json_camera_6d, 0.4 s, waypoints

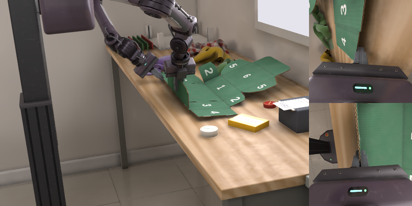R 89 -60 1838, -3 74 67, 97 -13 18, 3. L 33 -111 2136, 73 58 35, -64 76 9, 0. Base. Camera 585, -7 -95 -31
{"right": {"position": [0.089, -0.060, 1.838], "rotation": [-0.221, -0.657, 0.720, 0.975, -0.128, 0.183], "gripper": 0.003}, "left": {"position": [0.033, -0.111, 2.136], "rotation": [0.217, 0.294, -0.931, -0.644, 0.759, 0.090], "gripper": 0.000}, "base": [0.000, 0.000, 0.000]}

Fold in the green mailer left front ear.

{"right": {"position": [0.089, -0.039, 1.847], "rotation": [-0.227, -0.632, 0.741, 0.974, -0.129, 0.188], "gripper": 0.000}, "left": {"position": [0.034, -0.147, 2.096], "rotation": [0.217, 0.293, -0.931, -0.645, 0.759, 0.089], "gripper": 0.000}, "base": [0.000, 0.000, 0.000]}
